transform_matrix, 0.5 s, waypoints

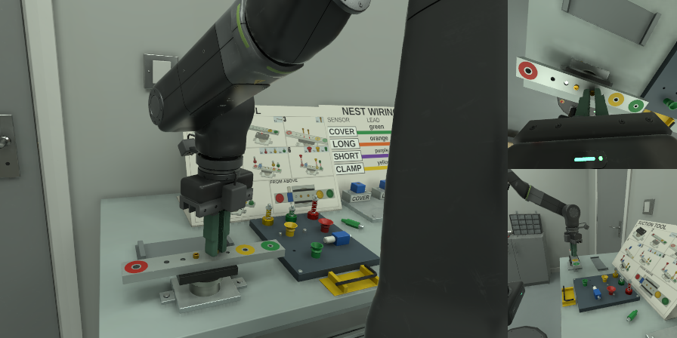R 482 51 84, 0 0 -100, 45 -90 0, 9. Base. Camera 18 194 364, 88 -38 -29, -37 -92 7
matrix: 0.895 0.445 0.001 0.482 0.445 -0.895 -0.002 0.051 0.000 0.002 -1.000 0.084; gripper: 0.009
base: 0.000 0.000 0.000

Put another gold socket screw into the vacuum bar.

matrix: 0.628 0.778 0.001 0.482 0.778 -0.628 -0.002 0.050 -0.001 0.002 -1.000 0.083; gripper: 0.024
